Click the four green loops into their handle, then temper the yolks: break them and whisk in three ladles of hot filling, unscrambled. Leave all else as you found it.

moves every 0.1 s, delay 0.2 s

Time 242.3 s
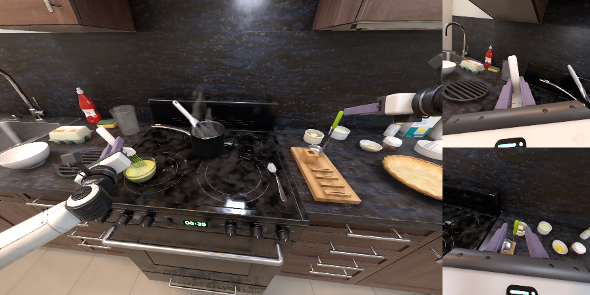C534 R618548376494547588600500506050e637536246 L407570358465501594588465533019e376573241 E494535

L487506540505500488500e510506516
L494498519497500507500e501494510
L506492481492500521500e490486495
L508500476500500500500
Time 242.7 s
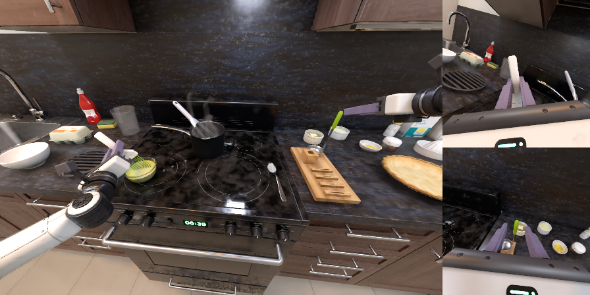C534 R618548376495547588600500506050e637536246 L406573363465500594580449530019e378574244 E494535

L504512496509500476500
L494504519503500492500
L488489527494500518500
L501489493495500513500
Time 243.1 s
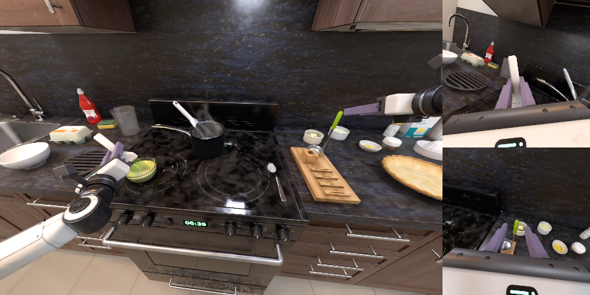C534 R618548376495547588600500506050e637536246 L408574358466501594578445529019e378575243 E494535

L514499461501500496500
L503506491505500487500
L488507535504500489500
L493500520497500507500
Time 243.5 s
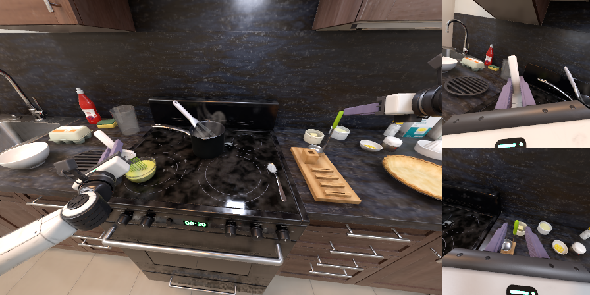C534 R618548377494547588600500506050e637536247 L409571354466501594583453530019e377574241 E494535

L506492482492500521500
L509500476500500501500e495496492
L504511495509500476500
L494504519503500492500
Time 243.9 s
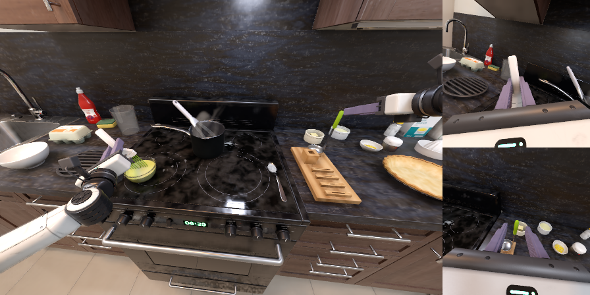C534 R618548377494547588600500506050e637536247 L408571357466500594587462532019e377573242 E494535

L488489527494500518500
L501490493495500513500
L514500461501500496500
L504505491504500487500
